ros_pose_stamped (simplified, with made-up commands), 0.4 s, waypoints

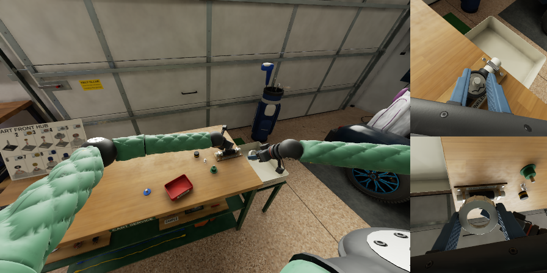R 584 -411 155, 64 25 -73, -34 94 3, 55. L 757 -342 99, 42 -61 -67, -83 -56 0, 26. Head -14 38. Camera 145 -28 698, 76 -19 -62, -24 -97 0
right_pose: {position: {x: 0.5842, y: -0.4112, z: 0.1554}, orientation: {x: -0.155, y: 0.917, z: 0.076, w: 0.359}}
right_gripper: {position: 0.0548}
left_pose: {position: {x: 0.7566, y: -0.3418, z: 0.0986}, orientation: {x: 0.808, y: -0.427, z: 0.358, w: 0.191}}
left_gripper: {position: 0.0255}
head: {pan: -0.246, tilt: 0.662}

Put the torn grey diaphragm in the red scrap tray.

right_pose: {position: {x: 0.5848, y: -0.4113, z: 0.1549}, orientation: {x: -0.156, y: 0.918, z: 0.076, w: 0.357}}
right_gripper: {position: 0.0443}
left_pose: {position: {x: 0.7566, y: -0.3417, z: 0.0866}, orientation: {x: 0.810, y: -0.421, z: 0.362, w: 0.189}}
head: {pan: -0.247, tilt: 0.662}
